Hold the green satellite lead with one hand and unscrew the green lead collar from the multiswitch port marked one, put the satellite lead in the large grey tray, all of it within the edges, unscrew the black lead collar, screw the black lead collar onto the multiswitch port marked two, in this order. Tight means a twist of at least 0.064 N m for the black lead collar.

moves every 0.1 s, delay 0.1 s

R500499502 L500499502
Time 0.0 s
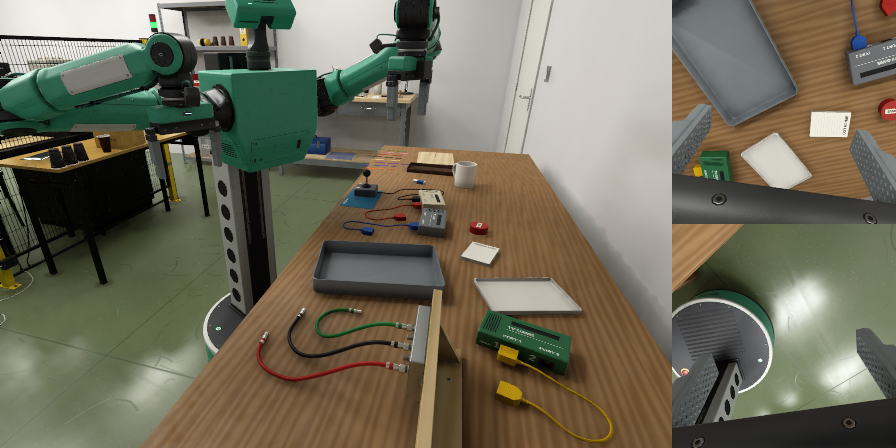C525 R429554438500600500431500427110e340523446 L545533481499600500569501573110e566493571

B500498501
B501494503
B503487505
B504480508
B505474511
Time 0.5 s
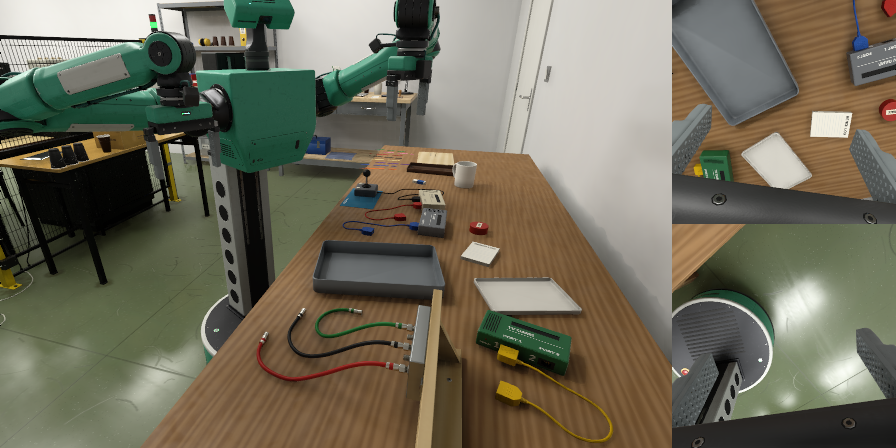C525 R429554434500600500433500426110e339523440 L544533479499600500568501574110e563493568

B506468514
B507462516
B508456518
B510451520
B511446523
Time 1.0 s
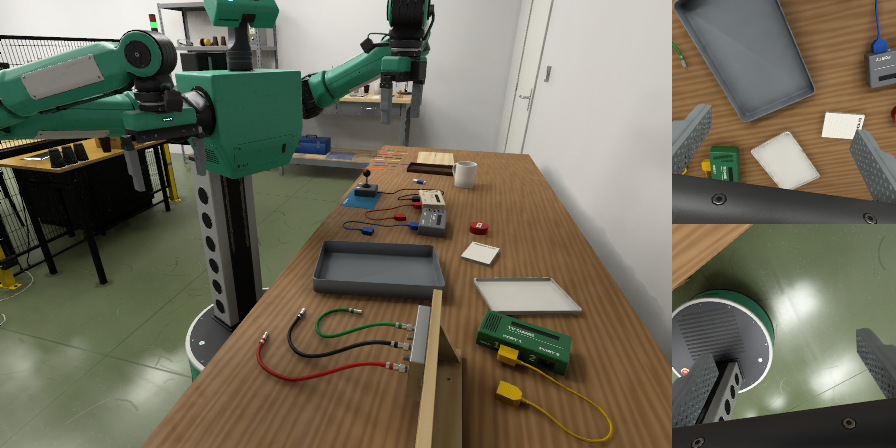C525 R426554415500600500437500422110e336523416 L538532468499600500563501578110e552493558

B511442525
B512439526
B513435527
B514432528
B514431529
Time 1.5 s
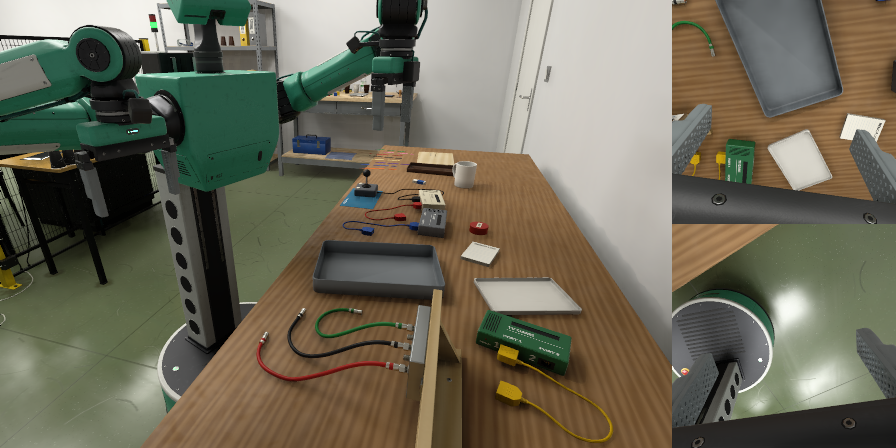C525 R425554386500600500445500416110e336523378 L531532449499600499555501584110e536493541

B514430530
B515428530
B515428530
B515428530
B514429530
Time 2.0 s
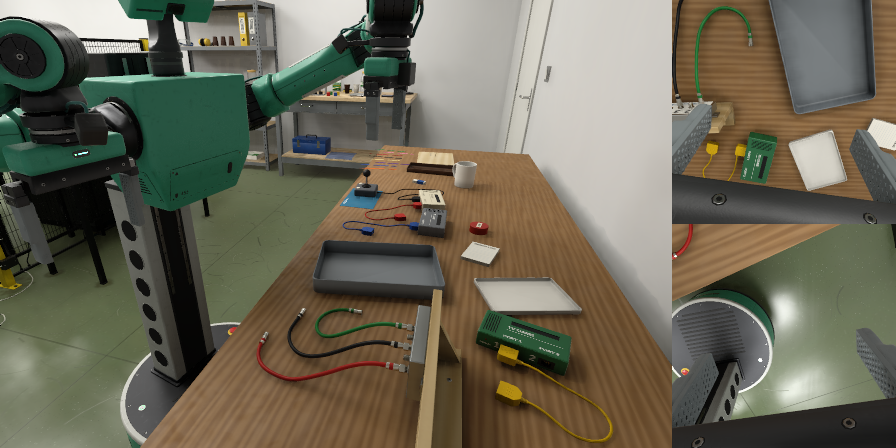C525 R428554353500600500455500411110e340523335 L526533427499600500545501589110e521493519

B514431529
B514434528
R500498502 B513437527
B512440526
B511444524
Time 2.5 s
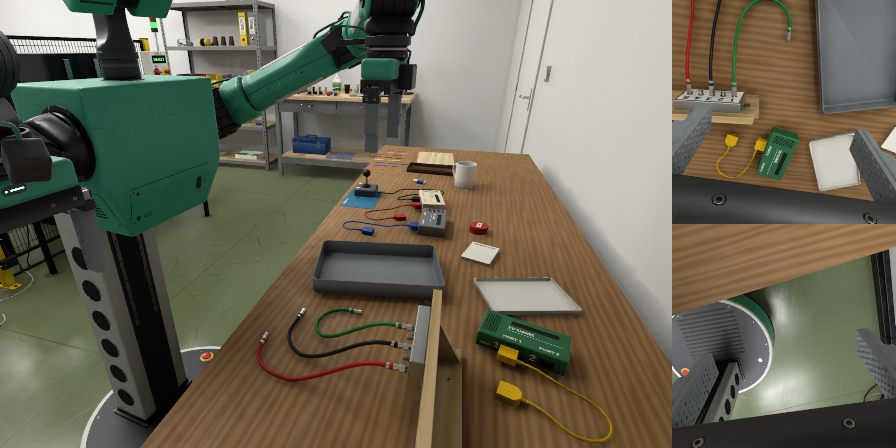C525 R433554322499600500465500406110e348523296 L523533407499600500536501593110e508493498

B510448521
B509453519
B508458518
B507464516
B506470513
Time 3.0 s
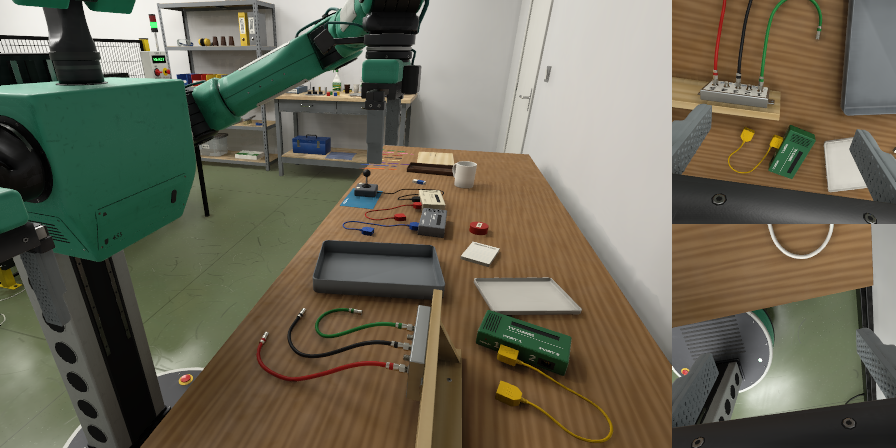C525 R439554302500600501471500404110e355523269 L522533393499600500529501596110e501493483

B504476510
B503482507
B502489504
hold
hold
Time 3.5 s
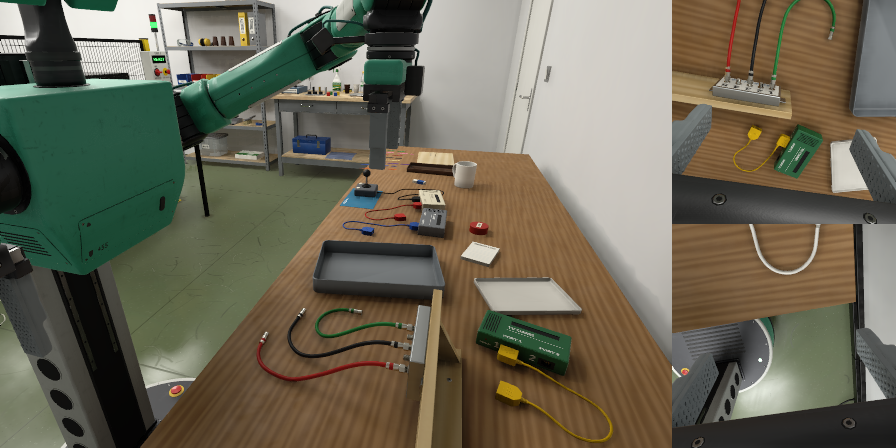C525 R441554295500600501474500404110e358523261 L522533387499600500527501596110e499493477

hold
R500500503500500499460 L498501500500503499460
R502503505500500499460 L497504498501506499460
R505505512500500498460e507497499 L497507497501511498460
R508507519499500497460e511495499 L497511497501516496460
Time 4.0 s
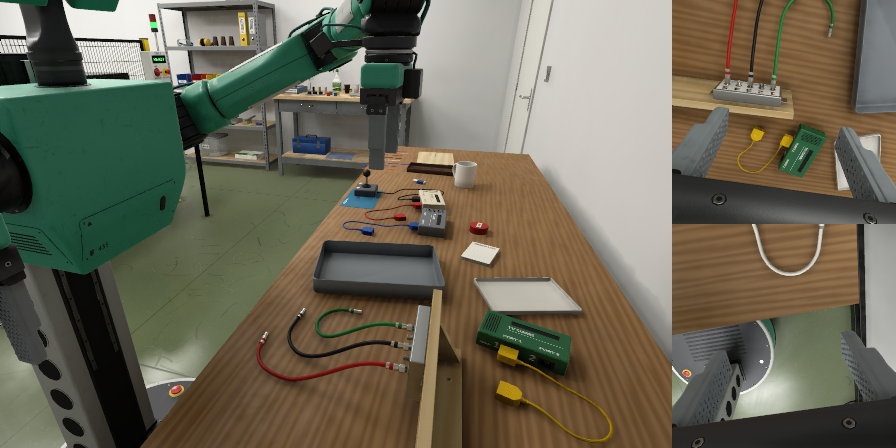C525 R442555298501600500474501404069e359522261 L522534387501600500535499594066e499493476

R511510526499500496460e513492499 L496516497502522495460
R514512530499500495478e516489499 L494520496504528495472
R517514534499501494500e522488499 L494522494506532494500
R519516538500501493500 L494524493507535493500
R520517540500500492500 L494525493508537493500
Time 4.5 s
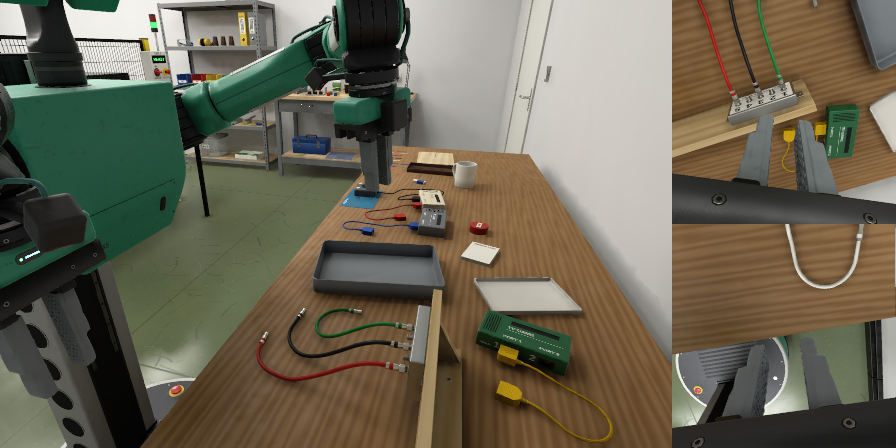C525 R450563314510599498473501404026e370516260 L519546384513599505577486562018e501498473

R520517540499500492500 L495524494509537494500e502507489
R520518540499500492500 L496523495510537495500e501505488
R520518540499500492500 L497523496512536495500
R521518540499500491500 L498524496513536495500
R521517539500500491500e548481515 L499523496514536495500
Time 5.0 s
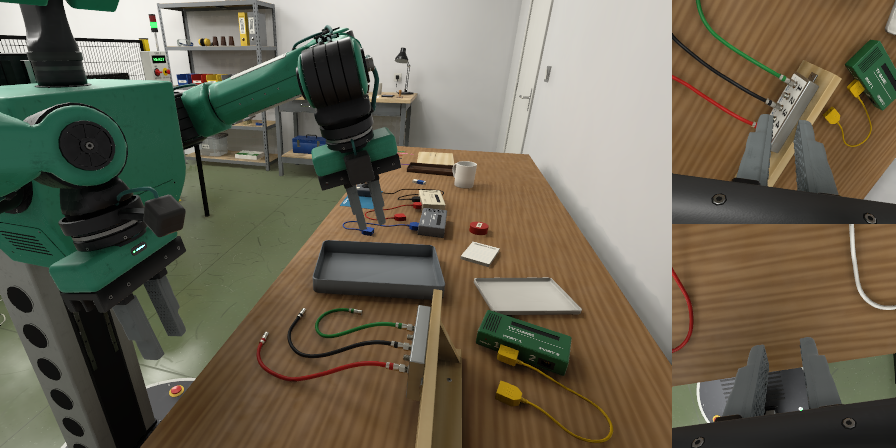C525 R460572333523597496473503404026e386507263 L518558380527596510596473503018e502500468

R521517539500500491500 L499522497515535496500
R522517539499500490500 L499521498516534496500e499504486
R522518539499500490500 L499521497517534497500e498502485
R522519538499501490500 L501520498518534497500
R523519538499501489500 L502520499519533497500
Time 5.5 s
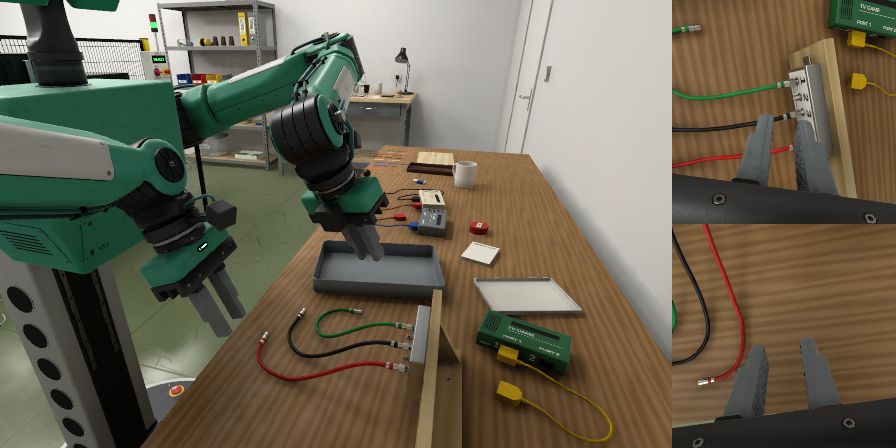C525 R472583355540592495473506404026e421499277 L518571378543589516569479431018e501503460

R524519537499500489500 L503520499521532498500
R525518536499500488500 L503519499522532498500
R525519535498501487500e551517537 L503518500522532498500e496501484
R526519535498501486500e548520540 L503518501523531499500e495500484
R527519534498500485500 L505517502524529499500e495501484
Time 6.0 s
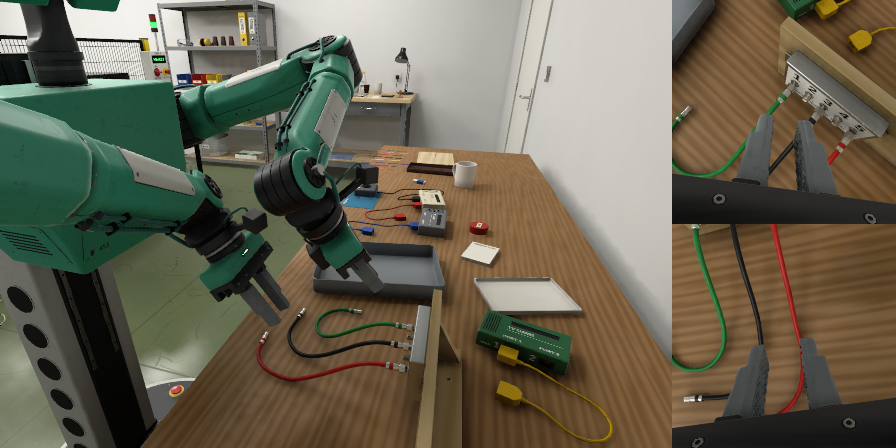C525 R484593372556582492474509404026e444505292 L521581377556581520522509403018e500505453

R527519530498500484500 L506516501524527500500
R527518525498501483500 L506515501523525500500
R525516520498501485500 L505516502518519500500
R522514515499500489500 L506517502513513500500
R518512509499500493500 L508518503507507500500
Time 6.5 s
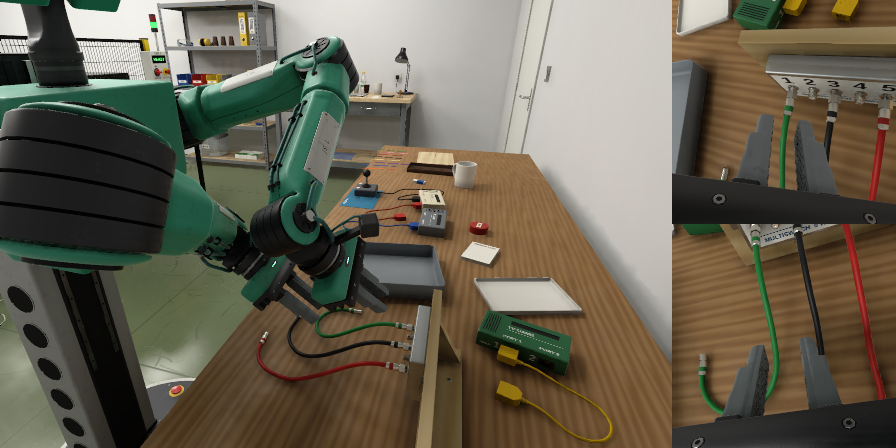C525 R499604387577564490476514404026e464521314 L525592378565572525479548415018e498507444

R514510505 L508518503
R509507502 L506513503
R505504500 L503507502
R502501500 L501503502
hold
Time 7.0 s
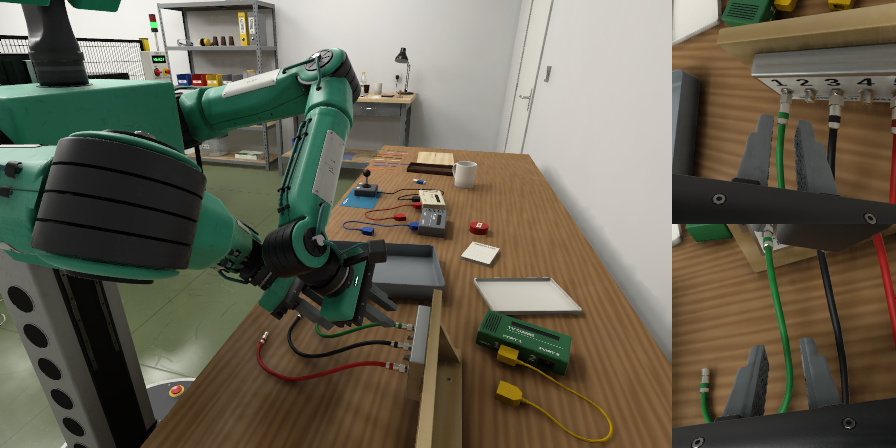C525 R503608388578561490476514404026e465524316 L528598379566571525477550416018e499511444

hold
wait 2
L499498500
R499498500 L498497501
hold
R499498501
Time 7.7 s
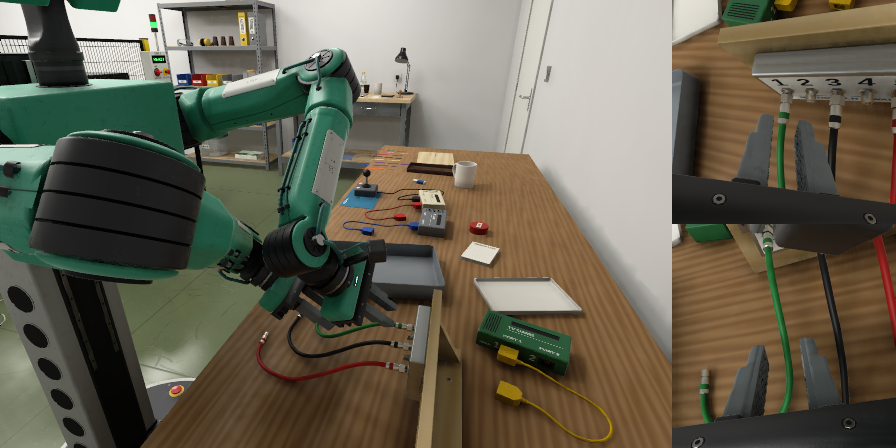C525 R503608388578561490476514404026e465524316 L527598379566571525477550416018e499511444

hold
R499499501
L500500501
R502502500 L502503501
R507506499 L506507503
R512510499 L510511504
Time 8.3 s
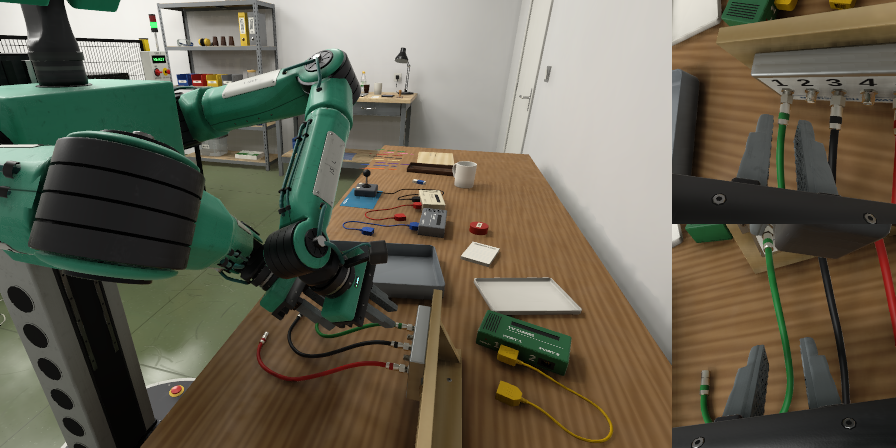C525 R505609388578561490476514404026e465525316 L529600379566571525477550416018e500512445

R515511499 L513514505
R514510499 L512514505e502509500
R511509499 L510511505
R507506499 L507506503500500499500
R504503499 L504504502
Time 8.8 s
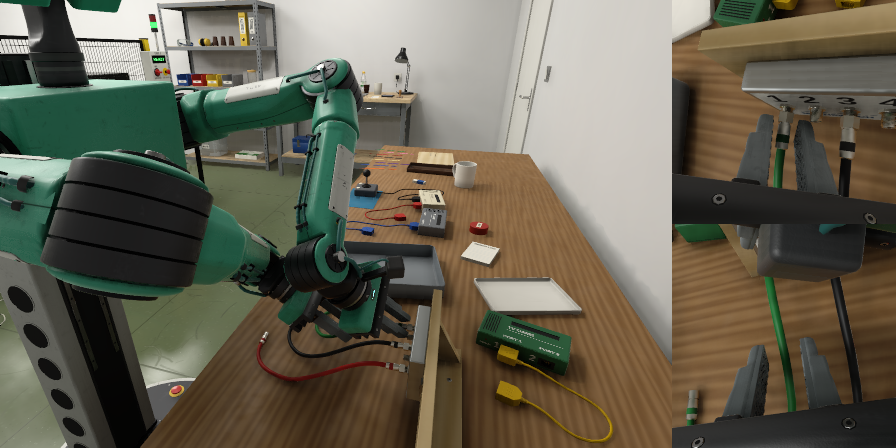C525 R512614387578561490476514404026e466528317 L535606382566571525478550416018e501516445

hold
hold
R499499501500500500492 L499499501
hold
hold
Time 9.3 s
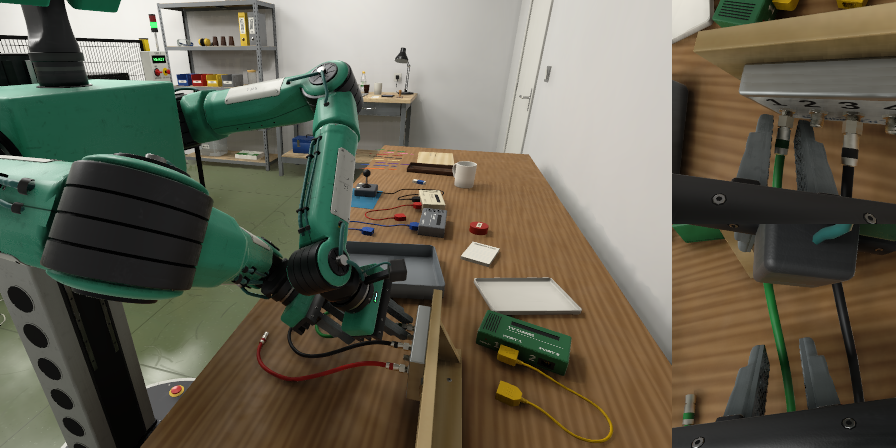C525 R512615387578561490476514404018e466529317 L535607382566571525478550416018e501516445

R499499500500500500492
hold
R499499501500500500496
hold
R499499501500500500497
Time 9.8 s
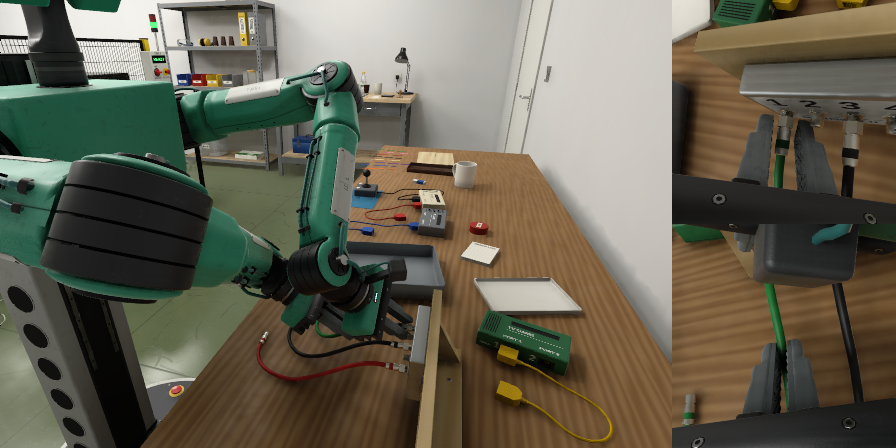C525 R512615387578561490476514404006e466528317 L536607382566571525478550416018e501516445

hold
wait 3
L499499501500500500492
hold
hold
L499499501500500500496
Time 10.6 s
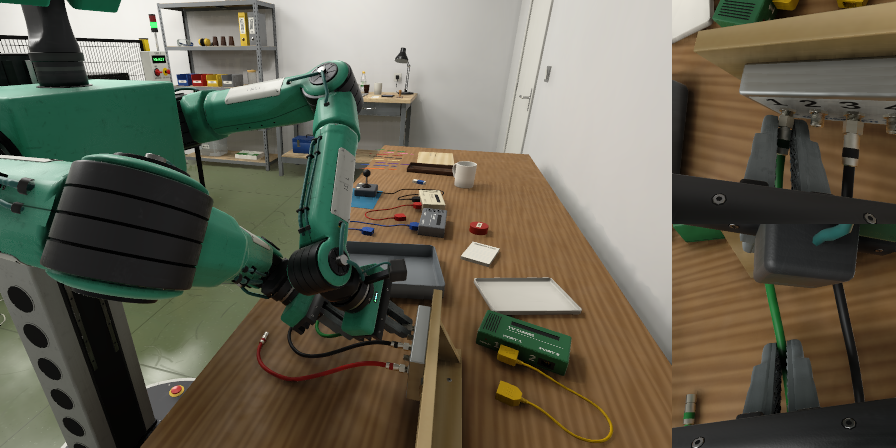C525 R512615387578561490476514404006e466528316 L535607382566571525478550416011e501516445

hold
L499499501500500500496
L499499501497500501500
L499499500493500502500
L499499500487500504500
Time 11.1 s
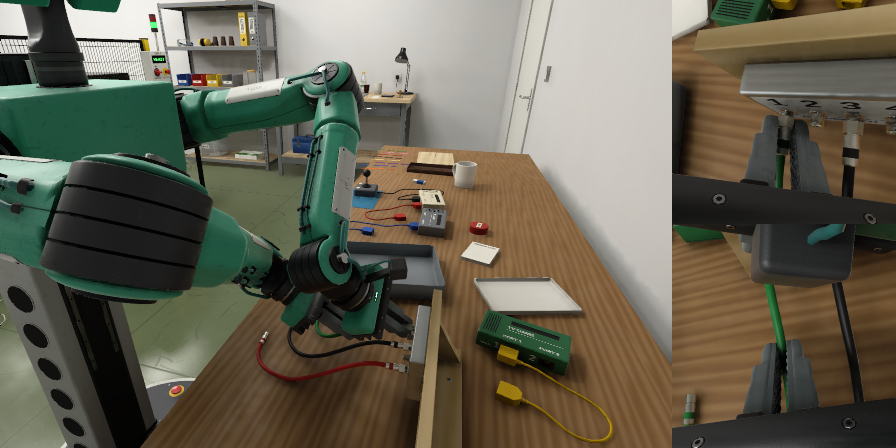C525 R512615387578561490476514404006e466528316 L535607382566572523477548415010e501516446

L499500500479500506500
L499500500473500508500
L499500499468500509500
L499500499466500510500e511519562
R500500500 L498500499465500510500
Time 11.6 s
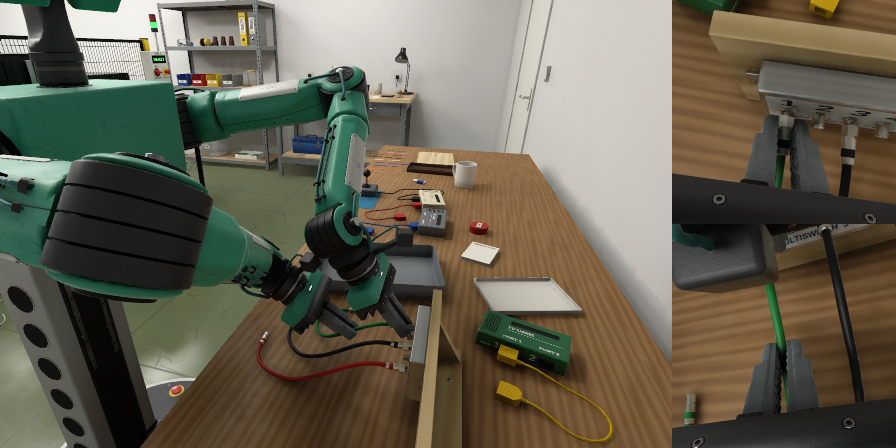C525 R512615387578561490476514404006e466528317 L535607381554582480473494404010e508521474

L498500499466499510500
L498500499466499511500
L498499499466500511500
R499499500 L498499499466500511500
L497499498466500511500
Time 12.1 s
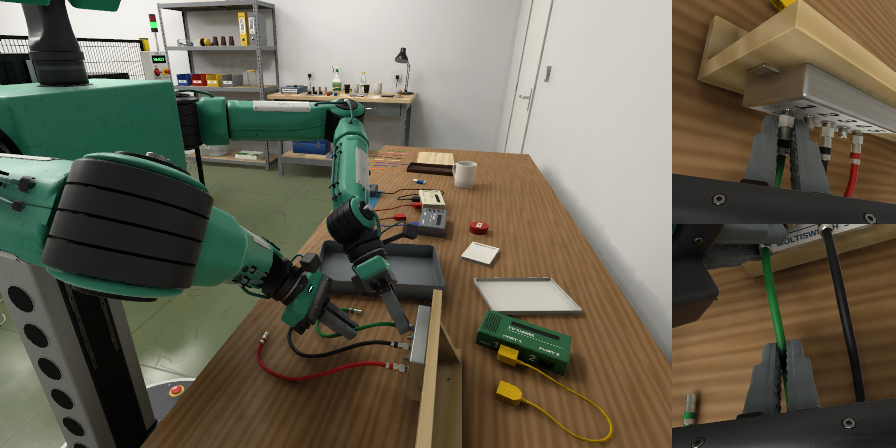C525 R512615387578562490476514404006e466528316 L535606380541560432480433429010e505545505

L497498498466499511500
L497498499468500511500
L497498499471500509500
L497499499478500507500
L498500500486500505500
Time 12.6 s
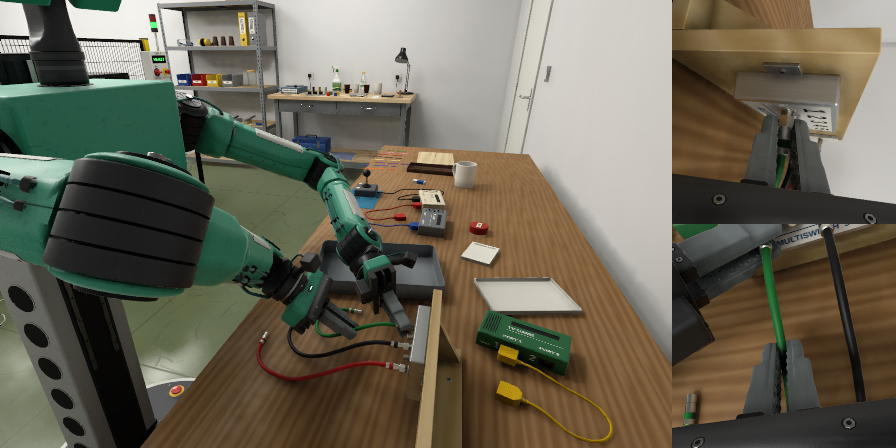C525 R512615387578562490476514404006e466528316 L535605379535520408492403476010e488583517

L498500500492500503500
hold
hold
hold
hold
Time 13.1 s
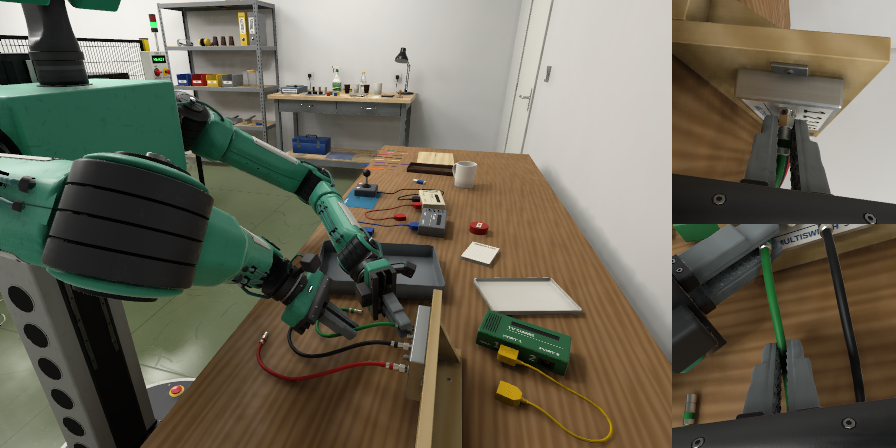C525 R512615387578562490476514404006e466528317 L535605379535514407495402484010e485588517

L499500501501500500510
L500500501503500500500
L499499500507500498500
L498499499513500496500
L497500499522500494500e531445492
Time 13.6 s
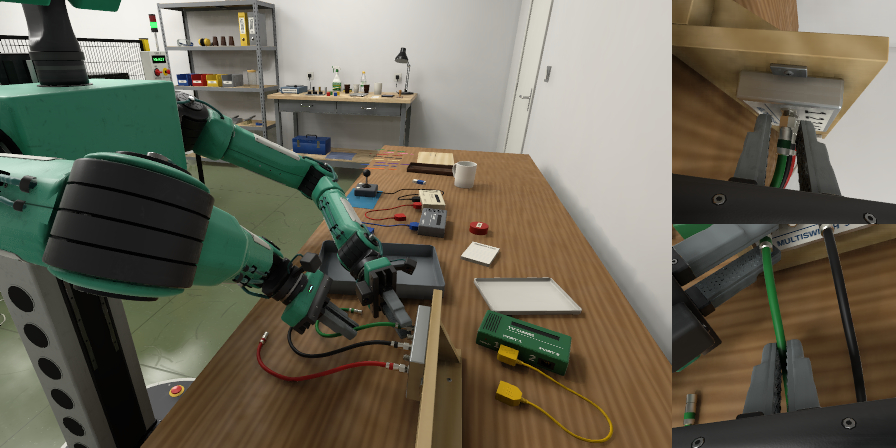C525 R512615388578562490476514404006e466528317 L535605380535522409492404473020e490580517

L498500501530500492500e533437486
L498501502538499489500e531439473
L496503502547500487500e530439456
L496502502553501485500e527438438
L498501503555500485500e521438422
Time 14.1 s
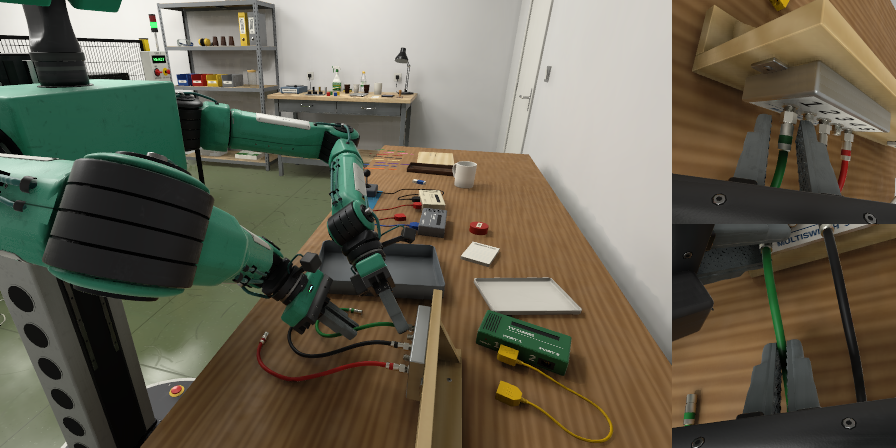C525 R512615388578562490476514404006e466528317 L534607381545571446477450416020e505548501

L499499503555499484500
L499498503555499484500
L500497502551499485500
L501497501545499487500
L501497499535500490500
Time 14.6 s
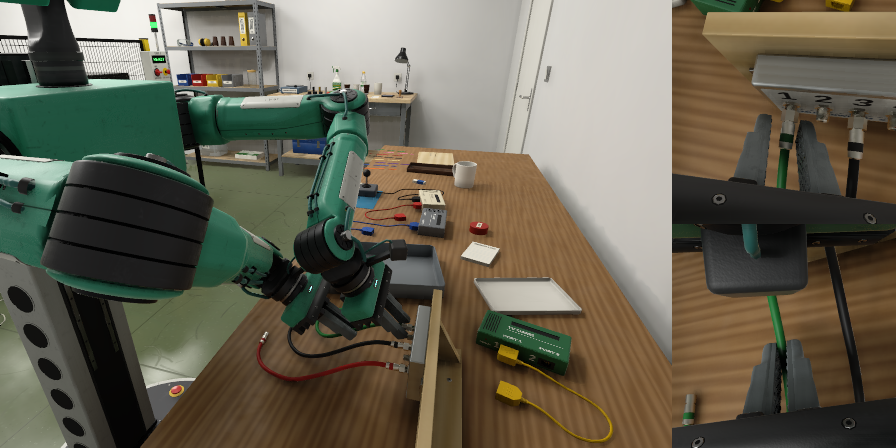C525 R512615387578562490476514404006e466528317 L535607382564576515476538411020e507530464

L501497498523500493492
L501499499511500496500
R499499501 L500499500502500499493
L499500500496500501495
L499500500492500502500
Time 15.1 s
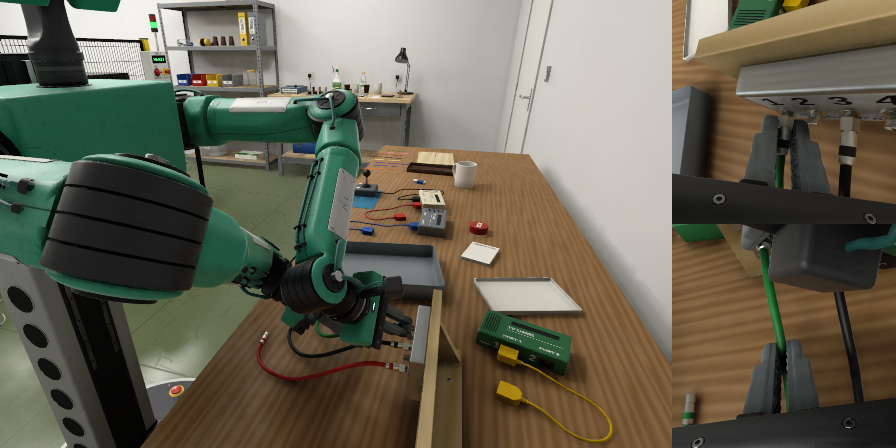C525 R512615387578562490476514404006e466528317 L536607382569564535480563425011e502529445

L499500500484500505500
L499501499474500508496e512500541
L499501499465500510500
L499501498459500512500
L499501498457500513500
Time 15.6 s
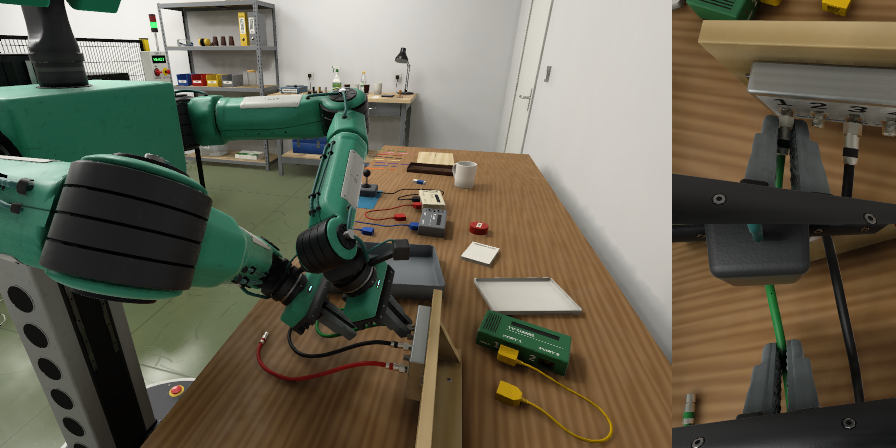C525 R512615387578561490476514404006e466529316 L535607381558581494474512404010e508531471

L499500497456499513500
L499500497456499514500
L499499497456500514500
L499499497456499513500
L499498497456499513500
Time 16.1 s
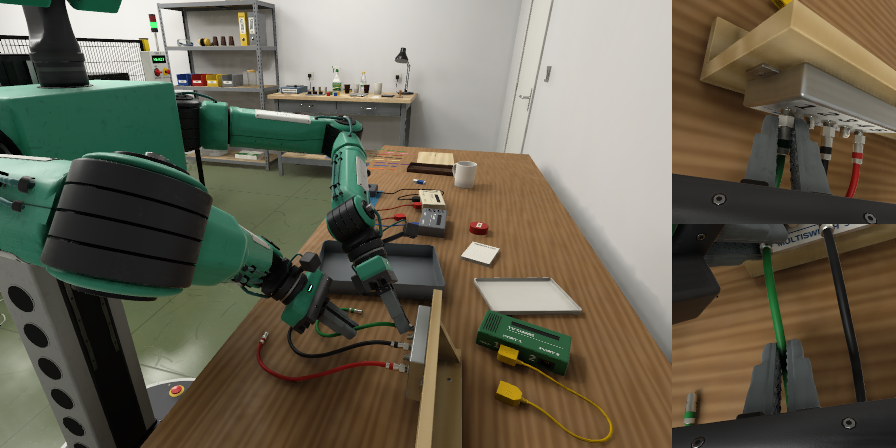C525 R512615388578561490476514404006e466529316 L535606380541560431480432429010e502556508

L499498497459500513500
L499497498464500512500
L500498499473499509500
L500499499482499506510
L500499499491500503500
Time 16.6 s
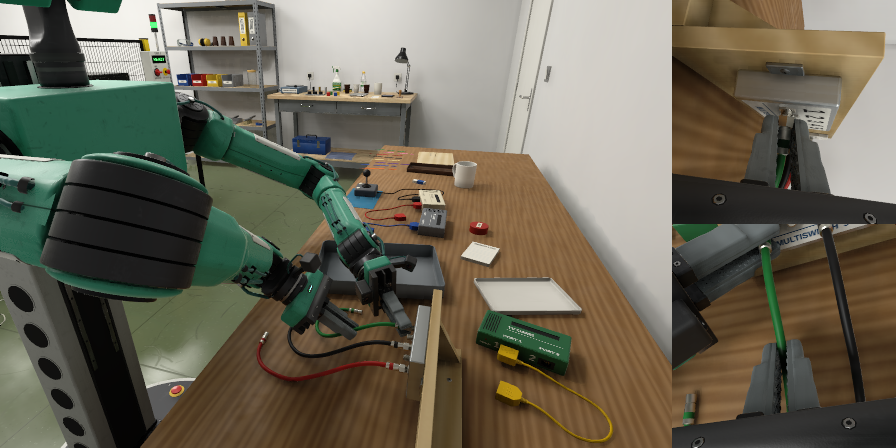C525 R512615387578562490476514404006e466529316 L535605380535518408493403478010e488584517

L499500499498500501500
L498499499505500499500
L497500500510500497500
L498500500520500494500e523462496
L497502500531500491500
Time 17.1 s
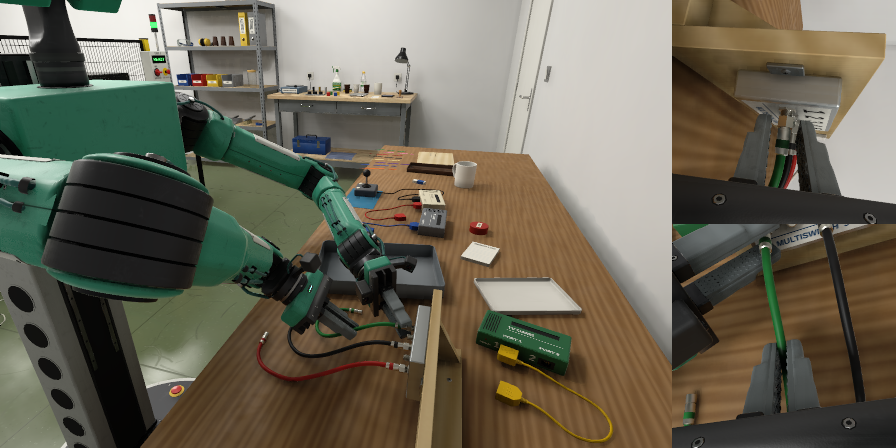C525 R512615388578562490476514404006e466529316 L535606380535527411491406468020e490580517

L497501501542500488500e538430474
L497502503549499486500
L496502503553500485500
L498501503555500484500
L499500503555499484500
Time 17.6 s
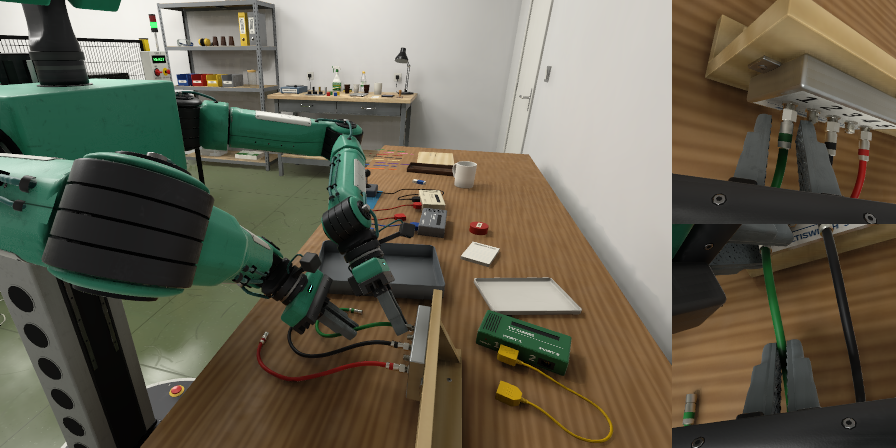C525 R512615387578562490476514404006e466528317 L534607381550577460474469408020e507545493

L499499503555499485500
L500497503551499486500
L500496501545499487500e485480418
L501497500535499490500e482485432
L501498499523500493492
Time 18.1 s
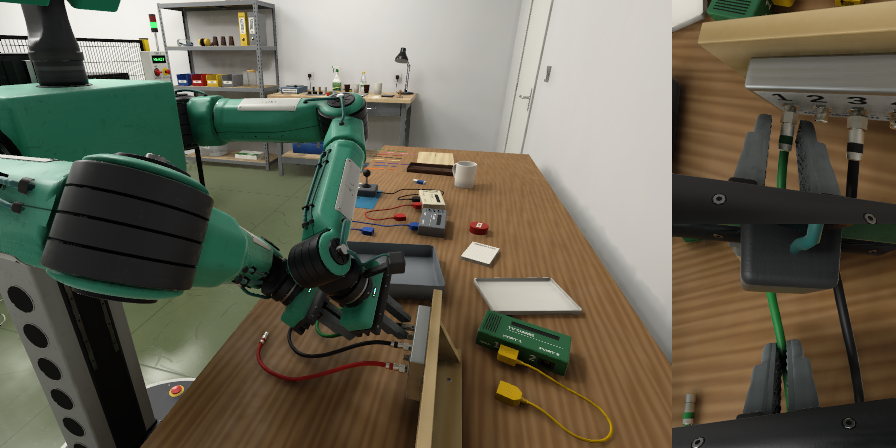C525 R512615387578562490476514404006e466528317 L535607382566570525478550417020e506531457

L501499499512500496500
L500500500503500499494
L499500500496500501500
L499500501491500503496
L499501500483500505500
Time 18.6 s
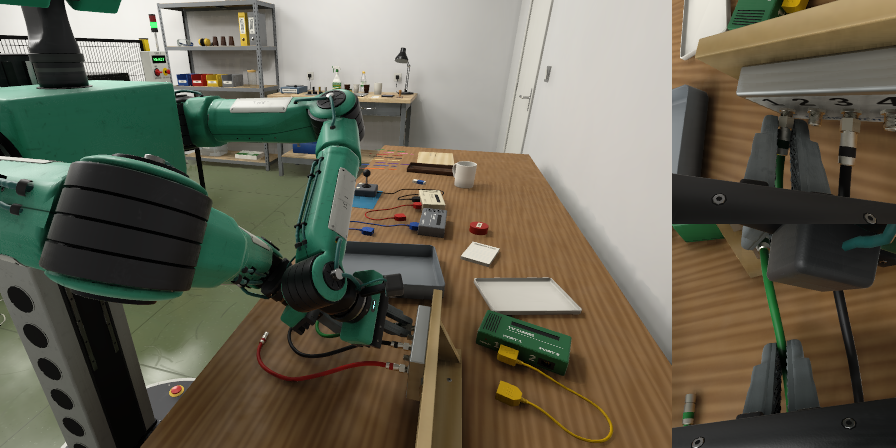C525 R512615387578562490476514404006e466529316 L536607382568566531479559422010e503529447

L499501500474500508496
L499502499466500510500
L499501498460500512500
L499501498456500513500
L499501498455500514500e499535574
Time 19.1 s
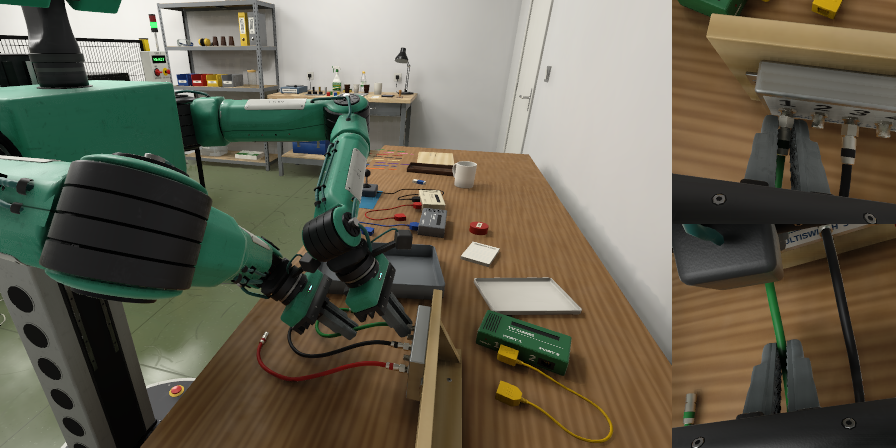C525 R512615387578561490476514404006e466529316 L535607381555581481473495404010e509536480

L499500497456500514500
L499500497456499513500
L499499496456499513500
R499499499 L499498496457500514500
L499498497459500513500
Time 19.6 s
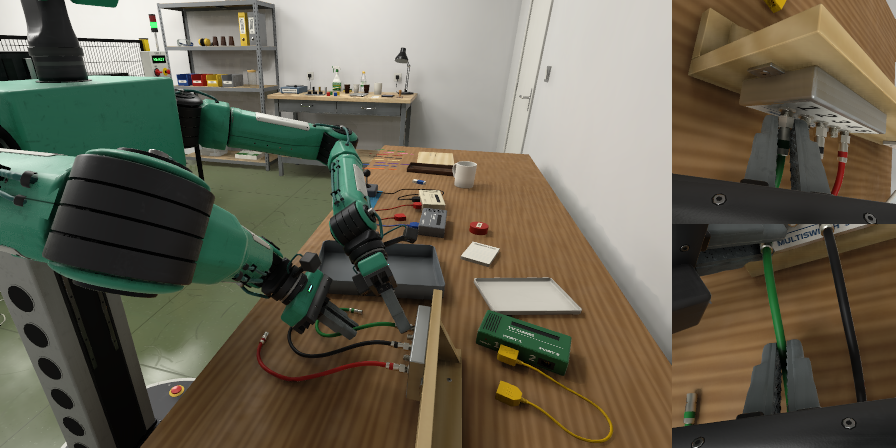C525 R512615388578561490476514404006e466528317 L535606380539549422483421441010e498563512

L499498497464500512500
L499498499473500509500
L499499499482499506500
L500499499490499504500
L500500499
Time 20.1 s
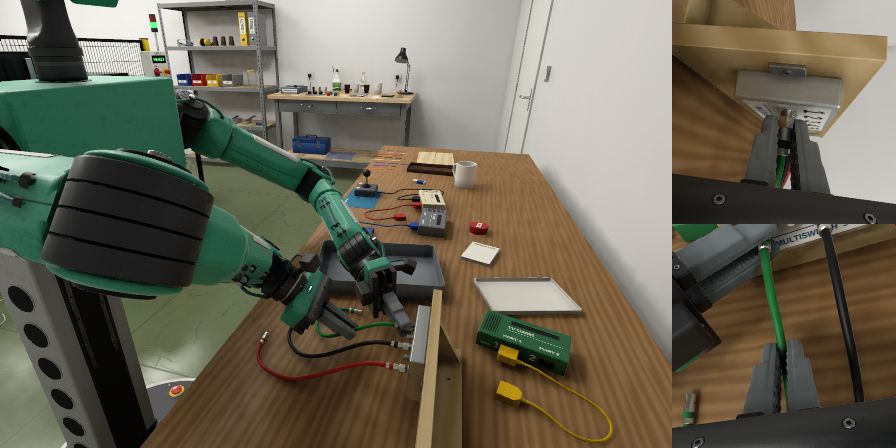C525 R512615387578562490476514404006e466528317 L535605380535514407495402483010e484588517

hold
L500500499500500500500
hold
hold
hold
L500500500
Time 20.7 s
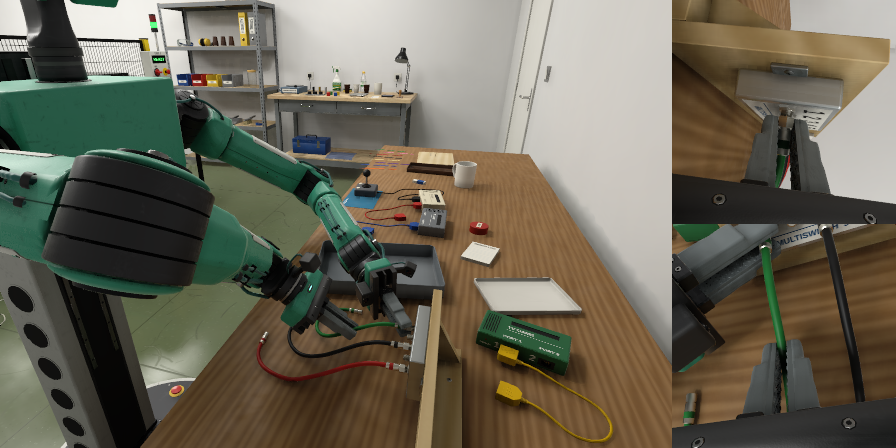C525 R512615387578561490476514404006e466528317 L535605380534514407495401484010e484588517

hold
R499500499
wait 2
L500500500501500500510
hold
L499500500503500499500
L498499499507500498500
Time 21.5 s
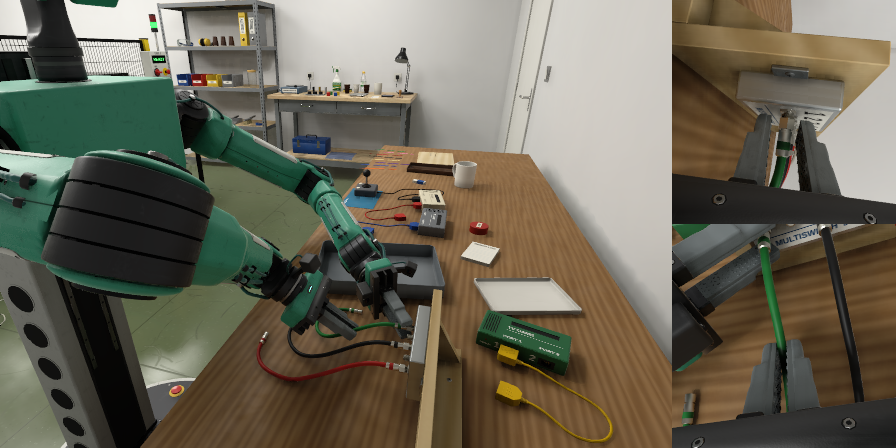C525 R512615387578562490476514404006e466528317 L536606380534515407495402482020e485587517

L497498499513500496500
L496500499523500493500
L497501500533500490500e536437485
L498501502543499487500e536435470
L496502503551499486500
